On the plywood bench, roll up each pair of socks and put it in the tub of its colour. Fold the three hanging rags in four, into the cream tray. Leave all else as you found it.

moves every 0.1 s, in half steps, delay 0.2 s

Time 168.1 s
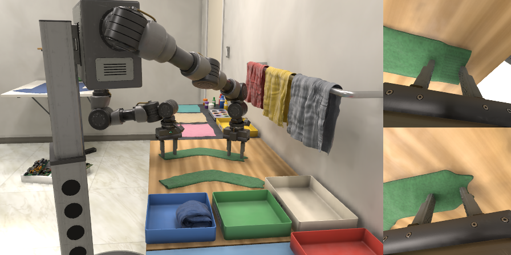C516 R550637593499600500588501453050e513538554 L475636595500600500412500453048e399595603

R494502503500500500490 L506506505
R494504503500500500490 L508506505500500500493
R494506503 L508506505
R494508503500500500495 L508506505500500500493
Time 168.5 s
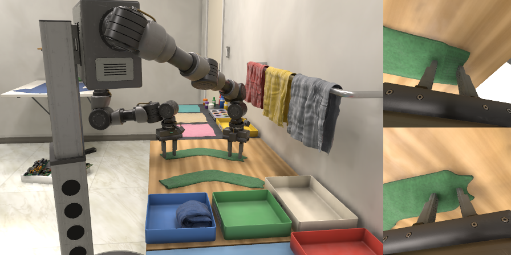C516 R549637593499600500588501453038e512539554 L475637595500600500412500453039e400595603

R491508505 L508506505
R491506505500500500494 L508506505500500500493
R489506505 L508506505
R494506503500500500493 L508504505500500500494
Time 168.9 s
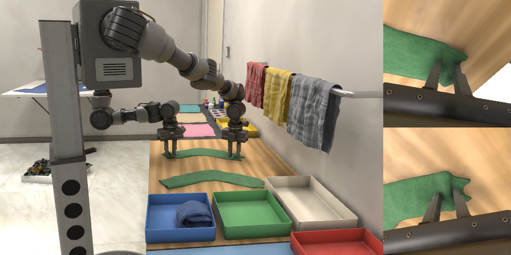C516 R548637594500600500588501453020e511539555 L477637596500600500412500453020e401595603

R492506503 L508504505
R494506503500500502496 L508506505500500500495
R492506503 L510506505
R492506503500500500495 L510504505500500500495
